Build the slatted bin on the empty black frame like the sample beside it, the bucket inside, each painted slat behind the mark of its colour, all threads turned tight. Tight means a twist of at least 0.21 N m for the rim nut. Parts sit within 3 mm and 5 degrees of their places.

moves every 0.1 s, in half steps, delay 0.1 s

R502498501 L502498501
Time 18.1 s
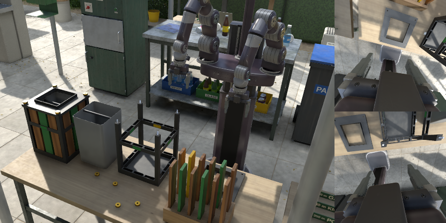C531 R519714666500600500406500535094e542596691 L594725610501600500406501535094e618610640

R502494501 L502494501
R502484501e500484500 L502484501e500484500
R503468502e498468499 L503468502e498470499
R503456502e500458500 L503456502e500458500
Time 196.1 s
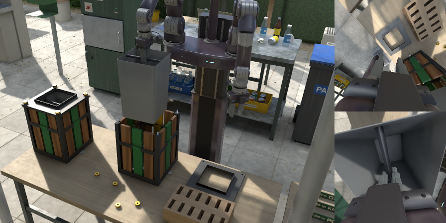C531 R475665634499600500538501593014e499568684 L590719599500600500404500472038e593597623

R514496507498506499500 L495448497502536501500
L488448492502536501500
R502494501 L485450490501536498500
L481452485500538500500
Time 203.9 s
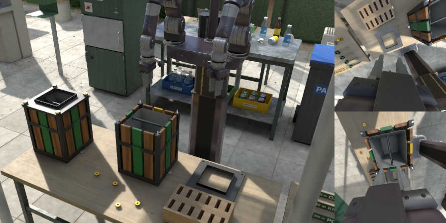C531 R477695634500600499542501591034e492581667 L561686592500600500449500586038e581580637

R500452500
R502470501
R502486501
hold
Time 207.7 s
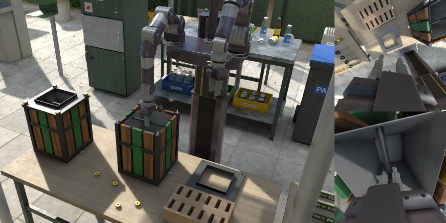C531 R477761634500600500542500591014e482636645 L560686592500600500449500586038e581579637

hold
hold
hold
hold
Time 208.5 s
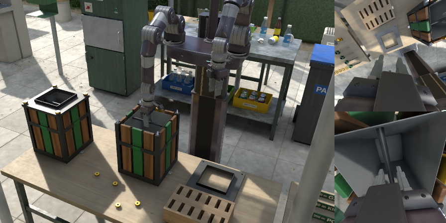C531 R477759634500600499542500591035e482634646 L561686592500600500449500586038e581579637

R500412500
R500402500e513412528
R500398500e515408532 Le500504500
R502398501
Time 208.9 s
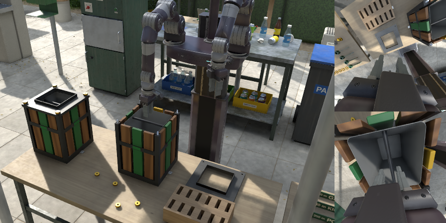C531 R477741634500600499542501591035e484616649 L561686592500600500449500586038e581580637

R502398501
R500398500
R500400500
R500398500
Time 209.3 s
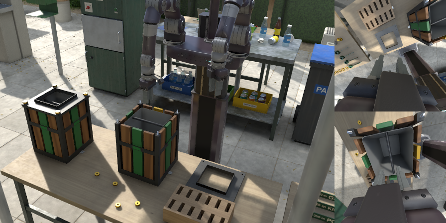C531 R477719634500600499542501591035e488597657 L561686592500600500449500586038e582580637

R500400500
R500402500
R502416501
R502430501
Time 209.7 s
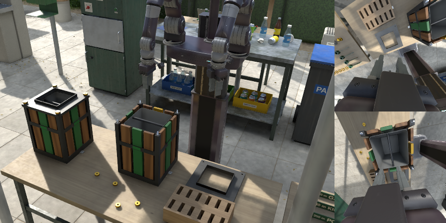C531 R477697634500600499542501591035e493582668 L561686592500600500449500586038e582580637

R500452500
R499470502
R499486502
hold
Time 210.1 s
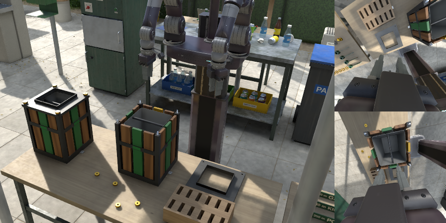C531 R477686634500600500542500591035e495576674 L561686592500600500449500586038e581580637

hold
hold
R503502502e502506501 L501500503e500502500
R502508501e502514501 L502508501e500510500
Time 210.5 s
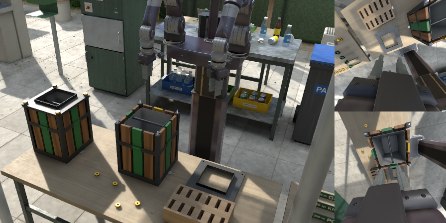C531 R477686634500600500542500591035e495575674 L561686592500600500449500586038e582580637

R501518503e500522500 L502520501e500520500
R501530503e499530497 L502530501e499528497
R502540501e497538493 L501540503e496534495
R500538500e496536495 L501538503e498536496
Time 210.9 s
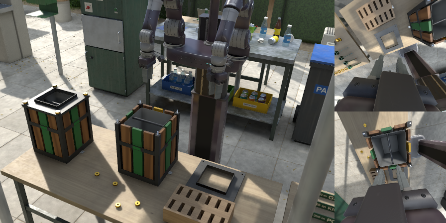C531 R477692634500600500542500591035e495580674 L561691592500600500449500586038e581584637

R499530502e498532499 L501532503e500532500
R501528503e500530500 L501528503e502530501
R502528504e500530500 L501528503e500530500
R501530503e498532499 L502530501e498530499
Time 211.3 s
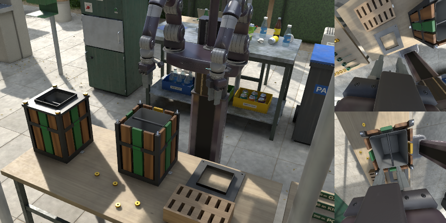C531 R477699634500600500542500591035e495587674 L561699592500600500449500586038e581591637

R502528501e500532500 L502528501e500530500
R502530501e500532500 L501530503e500532500
R502528501e500532500 L501530503e500530500
R501528503e500530500 L501528503e500530500
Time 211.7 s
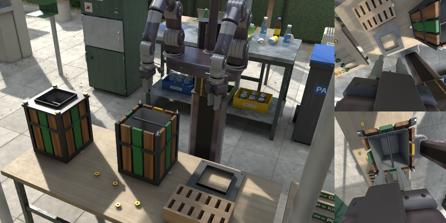C531 R477706634500600500542500591035e495594674 L561706592500600500449500586038e581598636

R501526503e500530500 L502526501e502530501
R501530503e498532499 L502530501e500532500
R502530501e498532499 L501530503e500530500
R502528501e500530500 L501528503e500530500
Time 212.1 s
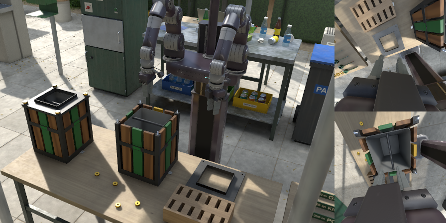C531 R477713634500600500542500591035e495601674 L561713592500600500449500586038e581605636

R501530503e498532499 L501530503e500530500
R501530503e498532499 L502528501e500530500
R501528503e500530500 L502526501e500530500
R502528501e500530500 L502528501e500530500
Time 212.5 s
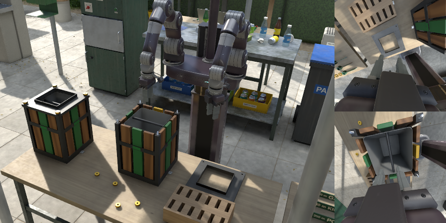C531 R477720634500600500542500591035e495608674 L561719592500600500449500586038e581612636

R502528501e498532499 L501530503e500530500
R501528503e498532499 L501530503e500530500
R499528502e500530500 L501528503e500530500
R501528503e500532500 L501528503e500530500
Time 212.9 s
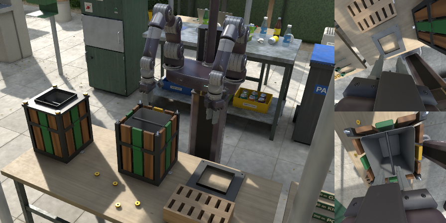C531 R477726634500600500542500591035e495614674 L561726592500600500449500586038e581618636

R502528501e500530500 L501528503e500530500
R502528501e500530500 L502528501e500530500
R501528503e498530499 L502528501e500530500
R501526503e500528500 L502526501e502528501
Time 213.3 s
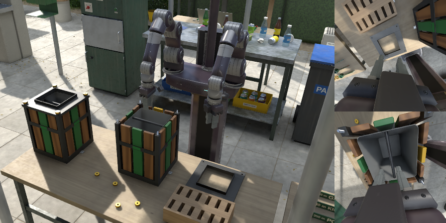C531 R477733634500600500542500591035e495621674 L561733592500600500449500586038e581625637

R502516501e501524506 L499516502e501524506
Re503514507 Le501512506
R501500503
L502498501
